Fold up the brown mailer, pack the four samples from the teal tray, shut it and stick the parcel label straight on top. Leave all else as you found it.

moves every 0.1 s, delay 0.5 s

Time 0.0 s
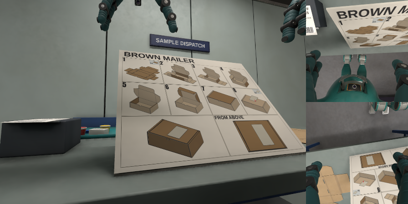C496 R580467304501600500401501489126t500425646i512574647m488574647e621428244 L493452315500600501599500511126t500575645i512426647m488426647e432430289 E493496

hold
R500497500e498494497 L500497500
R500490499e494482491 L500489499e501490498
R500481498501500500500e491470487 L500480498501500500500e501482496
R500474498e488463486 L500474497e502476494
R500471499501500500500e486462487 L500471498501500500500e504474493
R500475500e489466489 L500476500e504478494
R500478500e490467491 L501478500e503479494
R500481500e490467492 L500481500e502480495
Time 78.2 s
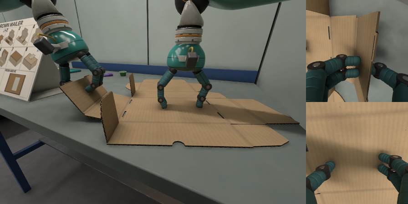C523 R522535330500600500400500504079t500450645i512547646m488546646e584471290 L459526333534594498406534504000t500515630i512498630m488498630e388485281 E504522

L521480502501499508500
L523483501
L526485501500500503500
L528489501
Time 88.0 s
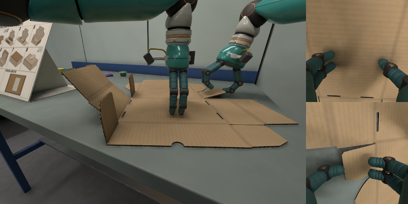C523 R557533356468595500405468505038t500471630i512526631m488526631e596476284 L515533334500600500504500600080t500549646i512452647m488452647e449481301 E504522

R473497502499499497500
R469506502499500491500
R467515502499500487500t500499500
R466519503500500486500 Lt500501500
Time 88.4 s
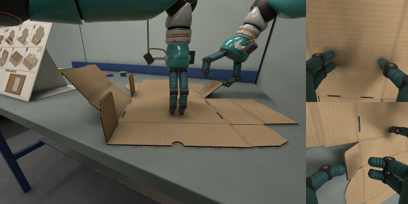C523 R552525356453588501412453505035t500474629i512526631m488526631e597475284 L516533334500600500504500600080t500549646i512452646m488452647e449481301 E504522

R469524503499500487500e466499511 Lt500501500
R474526503499500490500e468502509 Lt500500501
R482525502500500493500e476506505 Lt500500501
R489522501500500495500e484507503 Lt500500501
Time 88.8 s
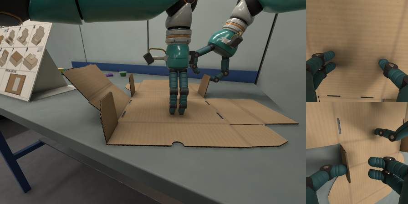C523 R540524356459591500409459505035t500474629i512526631m488526631e589473288 L516533334500600500504500600080t500549645i512452646m488452647e449481301 E504522

R496514501t500500501 Lt500500499
R499505501t500499502 Lt500500499i500502501
R501486501499500499500
R503466501 Lt500499501
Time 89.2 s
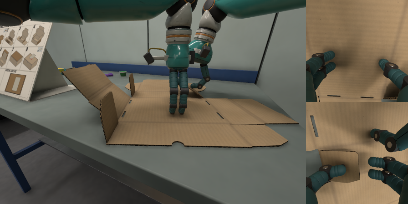C523 R528534357476597499403476505036t500473629i512526631m488526631e576474292 L516533334500600500504500600080t500549645i512452646m488452647e449481301 E504522

R510454500500500498500t500499502
R519460496500499498500t500500501
R532477493500499498500t500500499e528484493
R544494490500500498500
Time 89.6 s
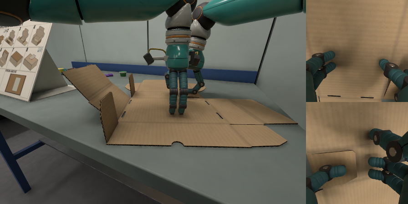C523 R527536357480598499402480505036t500473628i512526631m488526631e574474293 L515533334500600499504501600080t500550645i512452646m488452646e449481301 E504522

R549503488499500497500
R549503487499500497500
R548504487499500498500
R547507485499500498500e535498480
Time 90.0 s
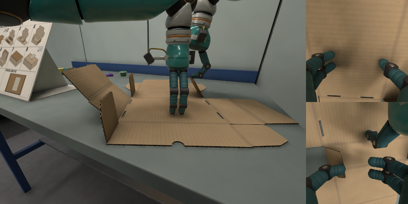C523 R532519356483599500402483504037t500472631i512526631m488526631e581465291 L516533334500600500504500600080t500549645i512452646m488452646e449481301 E504522

R544513481499500498500 Lt500499501
R539517478500500498500
R533523475
R527525473500500499500
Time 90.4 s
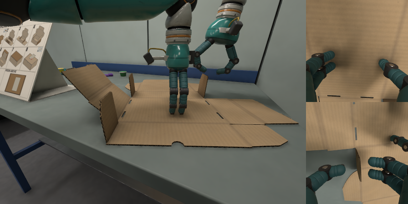C523 R553519349487599499401487504037t500472629i512526631m488526631e598465284 L516533334500600500504500600080t500549645i512452646m488452646e449481301 E504522

R524527472499500499500 Li500502502
R521525474499500499500
R513516485
R505506496 Lt500500501
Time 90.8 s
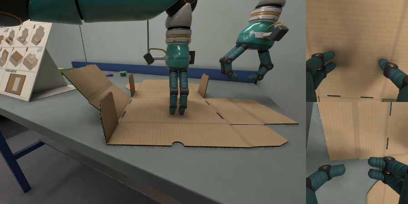C523 R571525340490599499401490504037t500472629i512526631m488526631e613466273 L516533334500600500504500600080t500549646i512452646m488452646e449481301 E504522

hold
hold
hold
hold
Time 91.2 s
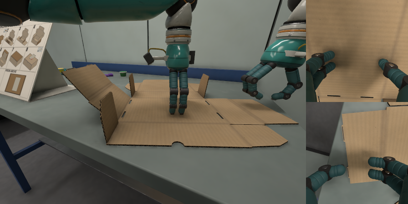C523 R580535328491600499400491504037t500472629i512526631m488526631e622468264 L516533334500600500504500600080t500549646i512452647m488452647e449481301 E504522

R500502502
Li500503501
Lt500500499
R501502501
hold
R500503501
R498510501
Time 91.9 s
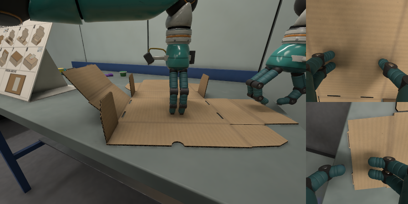C523 R581535327491600499400491504037t500472629i512526631m488526631e622468264 L516533334500600500504500600080t500549646i512452647m488452647e449481301 E504522

R496517501500500499500e497504504 Lt500499501
R494514502
R492505502
R491503501t500500501 Lt500499501
